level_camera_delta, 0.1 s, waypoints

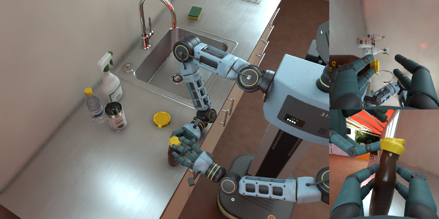R 1 1039 550, -62 -8 -78, -75 -22 62, 22, tips 20 -15 129, 19 23 132, -19 21 131, -19 -24 131. L 9 950 510, -79 -5 62, 4 -100 -3, 44, tips 19 30 131, 19 -30 131, -19 -31 131, -19 29 131. Camera 1138, -4 81 58, 100 4 0

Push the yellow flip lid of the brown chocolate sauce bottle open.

R499511501503500499485t498513494i500469485m500473488r500530488 L497501501500500500499t500500500i500500500m500500500r500500500
